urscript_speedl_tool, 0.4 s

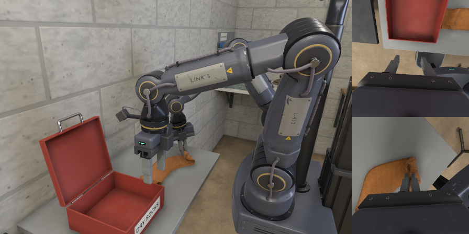R 50 507 939, 21 98 4, 95 -22 22, 5. L -45 353 540, 0 100 0, 41 0 91, 58. Base. Camera 1355, 1 35 94, 100 -3 0

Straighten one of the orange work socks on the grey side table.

speedl(in_tool([-0.001, -0.056, 0.038, -0.11, 0.02, 0.00]), a=5) # right
rq_move(186) # right
speedl(in_tool([0.000, -0.001, 0.000, 0.00, 0.00, 0.00]), a=5) # left
rq_move(120) # left
set_base([0.000, 0.000, 0.000])
